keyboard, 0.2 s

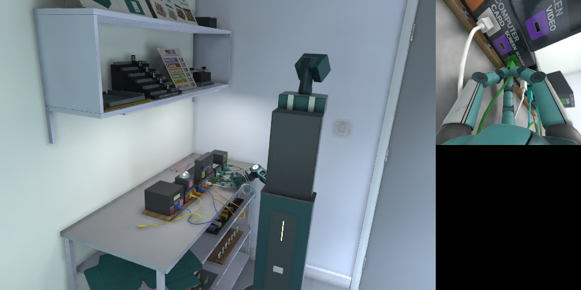R 42 793 1817, -89 20 41, 27 -49 83, 0, tips 0 -8 153, 10 5 153, -6 4 152. Base. Camera 1671, 1 30 95, 100 -4 0

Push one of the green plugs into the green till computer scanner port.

> a1 r2 w1 j1 x1
